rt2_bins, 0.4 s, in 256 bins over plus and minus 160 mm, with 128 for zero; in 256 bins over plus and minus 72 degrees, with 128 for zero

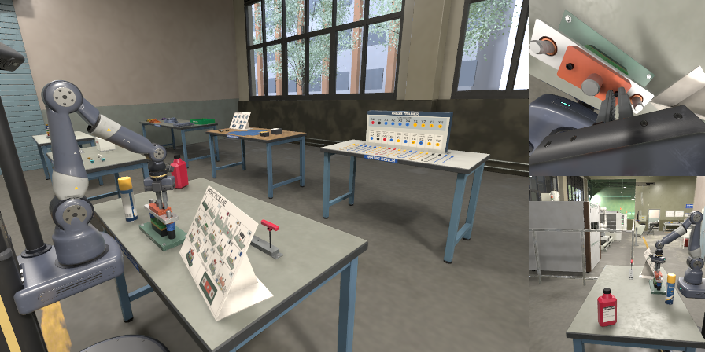R 364 1 147, 0 0 -100, 77 -63 0, 9. Base. Camera -31 -1090 580, 63 72 -29, 75 -67 -4

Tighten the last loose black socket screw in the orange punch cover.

0 128 129 128 128 127 67 254 128 128 128
